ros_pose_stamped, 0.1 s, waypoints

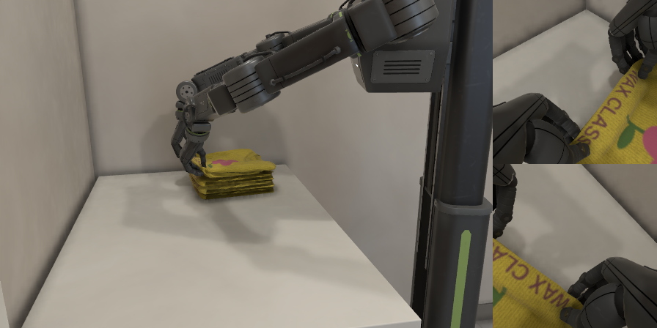R 587 -290 94, -46 -13 -88, 78 41 -47, 3, tips 15 35 103, 19 51 106, 3 49 105, -11 44 102, -23 44 92. L 528 -171 94, -38 -42 -82, -90 -6 44, 2, tips 16 -35 103, 16 -50 106, 3 -48 105, -10 -43 102, -24 -44 91. Base. Camera 228 1048 464, 13 -95 -28, -99 -13 -2
right_pose: {position: {x: 0.5874, y: -0.2903, z: 0.0936}, orientation: {x: -0.514, y: -0.821, z: 0.182, w: 0.167}}
right_gripper: {position: 0.0027}
right_thumb: {thumb_x: 0.0154, thumb_y: 0.0348, thumb_z: 0.1032}
right_index: {index_x: 0.0195, index_y: 0.0511, index_z: 0.1058}
right_middle: {middle_x: 0.0025, middle_y: 0.0489, middle_z: 0.1054}
right_ring: {ring_x: -0.0106, ring_y: 0.0443, ring_z: 0.1022}
right_little: {little_x: -0.0230, little_y: 0.0441, little_z: 0.0917}
left_pose: {position: {x: 0.5277, y: -0.1708, z: 0.0938}, orientation: {x: 0.727, y: -0.619, z: -0.006, w: 0.297}}
left_gripper: {position: 0.0018}
left_thumb: {thumb_x: 0.0156, thumb_y: -0.0350, thumb_z: 0.1032}
left_index: {index_x: 0.0164, index_y: -0.0504, index_z: 0.1058}
left_middle: {middle_x: 0.0030, middle_y: -0.0484, middle_z: 0.1049}
left_ring: {ring_x: -0.0101, ring_y: -0.0429, ring_z: 0.1023}
left_little: {little_x: -0.0237, little_y: -0.0441, little_z: 0.0913}
base: {forward: 0.0000, left: 0.0000, turn_left: 0.000}

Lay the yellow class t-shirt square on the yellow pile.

right_pose: {position: {x: 0.5888, y: -0.2894, z: 0.0932}, orientation: {x: -0.515, y: -0.822, z: 0.181, w: 0.162}}
right_gripper: {position: 0.0000}
right_thumb: {thumb_x: 0.0149, thumb_y: 0.0483, thumb_z: 0.0967}
right_index: {index_x: 0.0170, index_y: 0.0391, index_z: 0.1013}
right_middle: {middle_x: 0.0035, middle_y: 0.0439, middle_z: 0.1029}
right_ring: {ring_x: -0.0105, ring_y: 0.0452, ring_z: 0.1019}
right_little: {little_x: -0.0230, little_y: 0.0471, little_z: 0.0917}
left_pose: {position: {x: 0.5293, y: -0.1709, z: 0.0932}, orientation: {x: 0.728, y: -0.620, z: -0.005, w: 0.293}}
left_gripper: {position: 0.0000}
left_thumb: {thumb_x: 0.0146, thumb_y: -0.0485, thumb_z: 0.0972}
left_index: {index_x: 0.0169, index_y: -0.0384, index_z: 0.1013}
left_middle: {middle_x: 0.0040, middle_y: -0.0444, middle_z: 0.1029}
left_ring: {ring_x: -0.0106, ring_y: -0.0454, ring_z: 0.1023}
left_little: {little_x: -0.0237, little_y: -0.0466, little_z: 0.0918}
base: {forward: -0.0006, left: 0.0001, turn_left: -0.001}
